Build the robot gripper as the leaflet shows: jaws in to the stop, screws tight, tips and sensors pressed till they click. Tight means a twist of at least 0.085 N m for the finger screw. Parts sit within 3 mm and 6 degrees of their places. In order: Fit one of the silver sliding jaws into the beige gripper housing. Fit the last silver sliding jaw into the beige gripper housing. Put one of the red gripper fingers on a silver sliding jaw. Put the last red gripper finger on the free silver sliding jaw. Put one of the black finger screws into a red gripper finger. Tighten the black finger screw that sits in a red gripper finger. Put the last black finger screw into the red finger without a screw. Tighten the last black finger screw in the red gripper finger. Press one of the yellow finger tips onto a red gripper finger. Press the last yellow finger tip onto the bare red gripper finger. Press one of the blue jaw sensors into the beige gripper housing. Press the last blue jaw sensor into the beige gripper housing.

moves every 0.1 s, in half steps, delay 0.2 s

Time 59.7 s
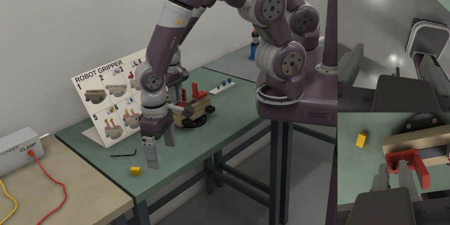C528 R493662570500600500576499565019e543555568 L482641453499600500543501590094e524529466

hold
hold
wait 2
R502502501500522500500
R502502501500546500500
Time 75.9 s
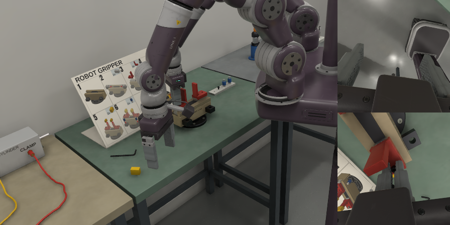C528 R493664570500600499536499407022e542556568 L482641453499600500543501590094e524529466

hold
R503498499500490500500
R503498499500468500500
R502496501500440500500
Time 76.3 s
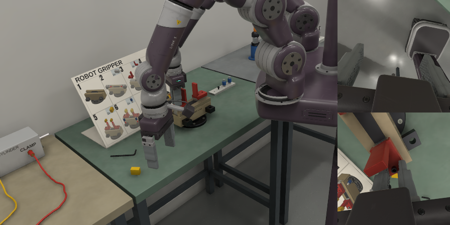C528 R493664570501600499538499408018e541556568 L482641453499600500543501590094e524529466

R504496502502412501500
R504498502502392501500
R502498501500384500500
R502498501500382500500
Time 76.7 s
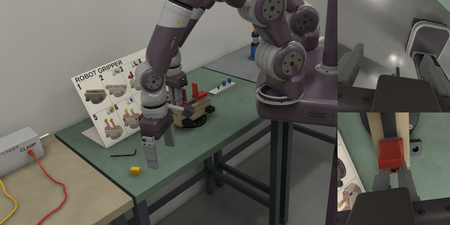C528 R493664570500600500584500446018e542556568 L482641453499600500543501590094e524529466

R504498502500382500500
R504498502500382500500
R502498501500384500500
R502498501500382500500
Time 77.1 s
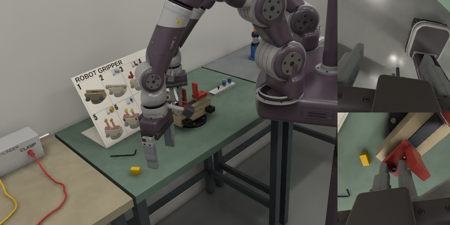C528 R493664570500600500595500530018e542556568 L482641453499600500543501590094e524529466

R502498501500384500500
R504498502502384501500
R504500502502382501500
R502498501501382498500
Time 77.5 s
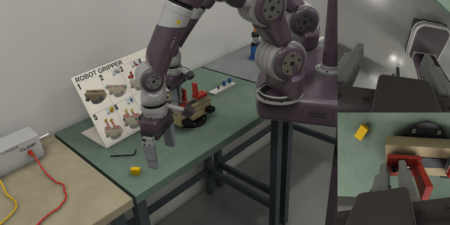C528 R493664570500600500539500592018e542556568 L482641453499600500543501590094e524529466

R502498501501384498500
R502498501502384501500
R504500502502384501500
R502498501500382500500
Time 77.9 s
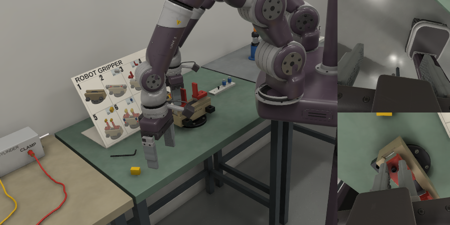C528 R493664570500600500454500589018e542556568 L482641453499600500543501590094e524529466

R502498501500382500500
R502498501500384500500
R504498500502384501500
R504498502502384501500e504506500 Le496500498
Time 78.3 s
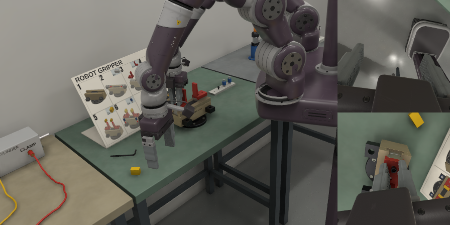C528 R493664570500600500402500522018e542556568 L482641453499600500543501590094e524529466

R502498501500382500500
R502498501500392500500
R504500502500414500500
R504500502500442500483
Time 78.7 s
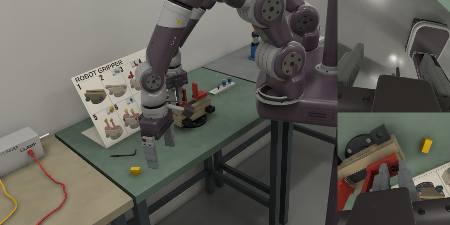C528 R493664570500600500419500441018e542556568 L482641453499600500543501590094e523529466

R504498500500472500500
hold
hold
R502498501499510502500
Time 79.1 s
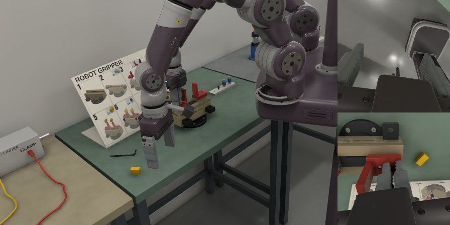C528 R493664570500600500438500422009e542556568 L482641453499600500543501590094e523529466

R502498501499532502500
R502498501500560500500
R502498501500588500500
R502498501499608502500
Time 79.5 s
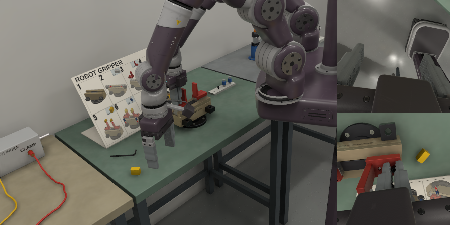C528 R493664570500600500421500439009e542556568 L482641453499600500543501590094e523529466

R504498502499616502500
R504498502498616499500
R502498501498618499500
R502498501500618500500
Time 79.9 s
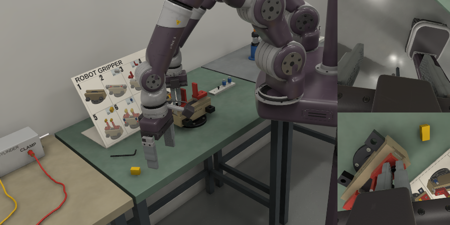C528 R493664570500600500401500517009e542556568 L482641453499600500543501590094e523529466

R504498500499616502500
R504498500499616502500
R504498502498618499500
R502498501498618499500
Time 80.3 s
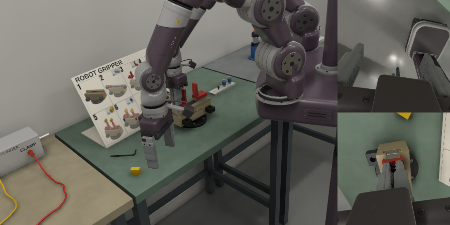C528 R493664570500600501449499586009e542556568 L482641453499600500543501590094e523529466

R502498501499616502500
R502498501499616502500
R504498502497618501500
R504498502498618499500
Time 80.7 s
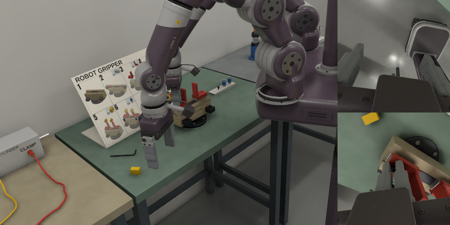C528 R493664570500600501534499594009e542557568 L482641453499600500543501590094e523529466

R504498502500618500500
R502498501499616502500
R502498501499616502500
R502498501499616502500
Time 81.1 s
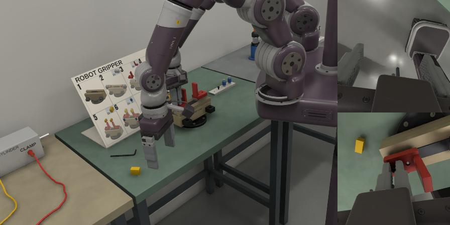C528 R493664570501600500594499534009e542557568 L482641453499600500543501590094e523529466

R502498501499618502500
R504498502499618502500
R504498500498616499500
R504498500498606499500
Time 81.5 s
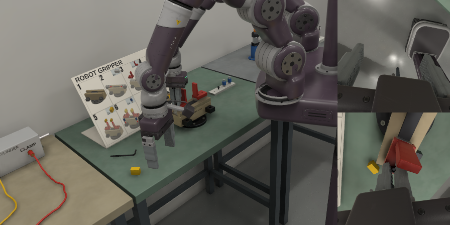C528 R493664570500600500591500459009e542557568 L482641453499600500543501590094e523529466

R502498501500584500500
R502498501500558500500
R502498501500530500500
hold
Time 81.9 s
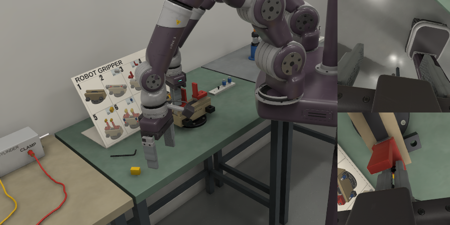C528 R493664570501600499540499408009e542557568 L482641453499600500543501590094e523529466

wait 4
R503496499
hold
hold
hold
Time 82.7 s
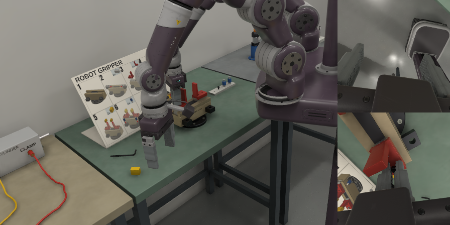C528 R493664570501600500536499407009e542557568 L482641453499600500543501590094e523529466

R504496502499500502515
R504496502499500502509
R502496501500500500500
hold
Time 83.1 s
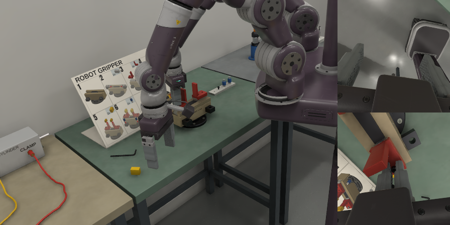C528 R493664570500600499536500407022e542556568 L482641453499600500543501590094e523529466

R502500501500490500500
R504498502500468500500
R504498500500442500500
R504498500500412500500
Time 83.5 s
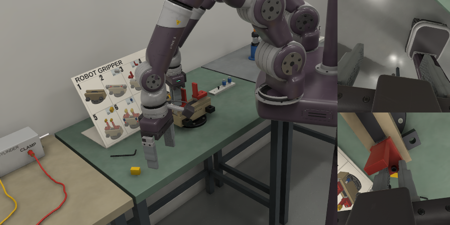C528 R493664570500600500541500409018e542556568 L482641453499600500543501590094e523529466

R504498502500390500500
R502498501500382500500
R502498501502382501500
R502498501502382501500
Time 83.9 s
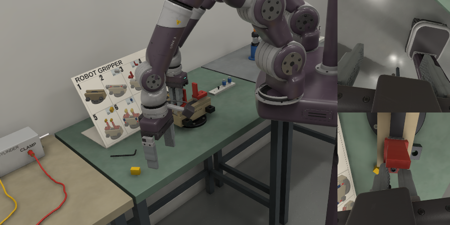C528 R493664570501600500594499466018e542556568 L482641453499600500543501590094e523529466

R504498502500384500500
R504498502500382500500
R504498502500382500500
R502498501501382498500
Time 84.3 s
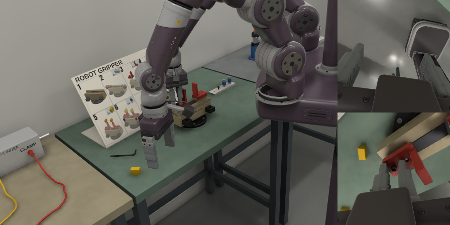C528 R493664570500600500592500540018e542556568 L482641453499600500543501590094e523529466

R502498501501384498500
R502498501500384500500
R504498502502384501500
R504498502502384501500
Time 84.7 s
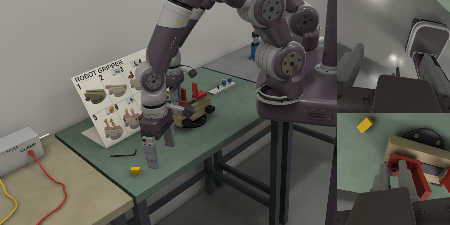C528 R493664570501600500517500598018e542556568 L482641453499600500543501590094e523529466

R502500501500382500500
R502500501500384500500
R504498502500384500500
R504498502502382501500
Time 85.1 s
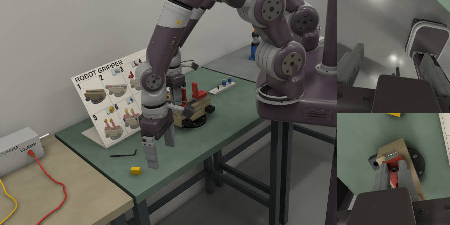C528 R493664570500600500444500583018e542556568 L482641453499600500543501590094e523529466

R502498501502382501500
R503498499500384500500
R503498499500384500500
R504498502502384501500
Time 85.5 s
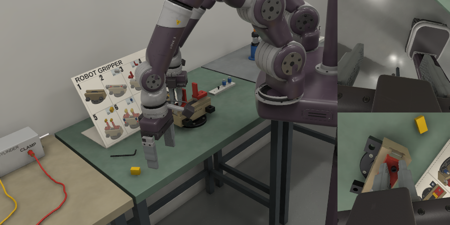C528 R493664570500600500401500511018e542556568 L482641453499600500543501590094e523529466

R504498502502390501500
R504498502500414500500
R502498501500442500483
R502498501500472500500
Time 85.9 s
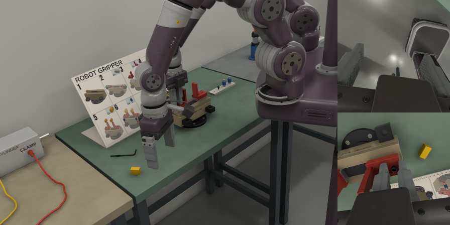C528 R493664570500600500428500430018e542556568 L482641453499600500543501590094e523529466

hold
hold
R502498501499510502500
R502498501499532502500
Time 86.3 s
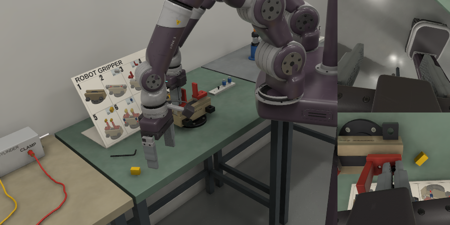C528 R493664570500600500438500422008e542556568 L482641453499600500543501590094e523529466

R502498501500560500500
R502500501500590500500
R504500502499608502500
R504500502499614502500
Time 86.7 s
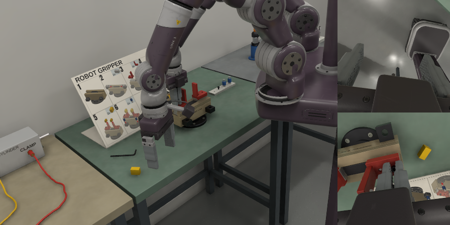C528 R493664570500600500411500455008e542556568 L482641453499600500543501590094e523529466

R504500502498618499500
R504500502498616499500
R504500500498618499500
R504500500500616500500
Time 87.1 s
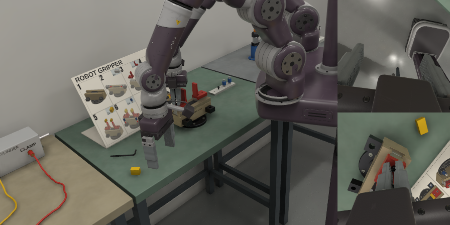C528 R493664570500600500408500538008e542556568 L482641453499600500543501590094e523529466

R504500502500618500500
R504500502497616501500
R504500502497616501500
R504500502498618499500
